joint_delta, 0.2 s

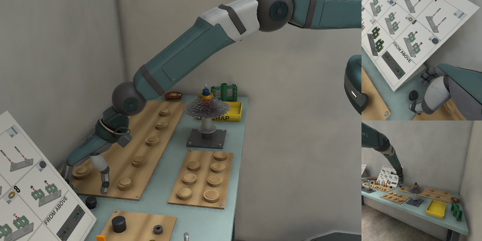R joints -26 73 50 19 12, 747 356 42, -3 13 -99, 96 28 1, 52, tips 15 13 124, 24 80 125, 7 80 126. Torso joints 630. Base. Camera 367 951 533, 22 -87 -44, -97 -22 -5

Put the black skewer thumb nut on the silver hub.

R500521487488498480t500513500i500488500m500488500 B500500500
